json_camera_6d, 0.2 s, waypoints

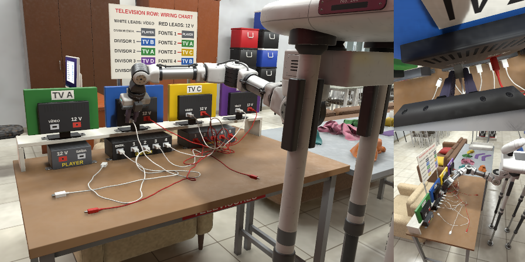R -272 -49 1334, -28 73 63, 85 -11 51, 20. Base. Camera 467, 3 -97 -25
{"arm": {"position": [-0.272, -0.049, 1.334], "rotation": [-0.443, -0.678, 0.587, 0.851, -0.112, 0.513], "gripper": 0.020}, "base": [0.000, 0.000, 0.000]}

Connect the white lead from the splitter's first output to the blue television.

{"arm": {"position": [-0.272, -0.049, 1.334], "rotation": [-0.442, -0.679, 0.586, 0.852, -0.112, 0.512], "gripper": 0.035}, "base": [0.000, 0.000, 0.000]}
